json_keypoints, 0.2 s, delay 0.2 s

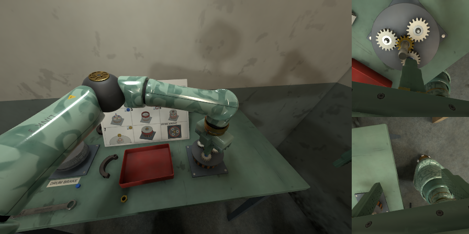R 319 -356 234, 0 -1 -100, -92 -38 1, 110. L 446 -59 103, 0 1 -100, -69 -73 0, 0. Base. Camera 175 14 483, 76 13 -64, 17 -99 0
{"right": {"points": [319.0, -354.5, 353.7, 378.7, -331.2, 233.2, 258.5, -380.7, 234.2]}, "left": {"points": [446.3, -59.9, 222.9, 439.1, -66.2, 102.8, 452.9, -51.7, 102.9]}, "base": [0.0, 0.0, 0.000]}

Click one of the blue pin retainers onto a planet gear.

{"right": {"points": [318.9, -354.5, 353.7, 378.6, -331.2, 233.2, 258.4, -380.7, 234.2]}, "left": {"points": [445.8, -59.2, 217.8, 438.7, -65.5, 97.7, 452.4, -51.0, 97.8]}, "base": [0.2, -0.1, 0.000]}
